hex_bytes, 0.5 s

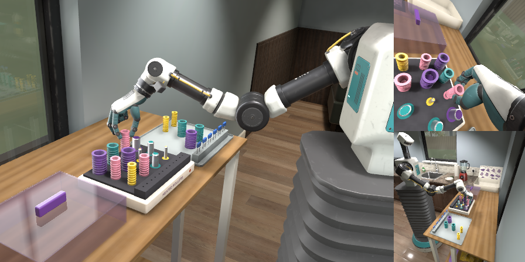R -190 475 1027, 1 100 -5, -95 -1 -33, 21, tips 15 27 124, 24 64 126, 6 64 125, -10 43 56, -22 42 51. Base. Camera 601, 3 40 92, 100 -7 0

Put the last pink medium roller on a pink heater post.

7F68008FA800800800C027E975282781087581980184D815800800800800800800800800800
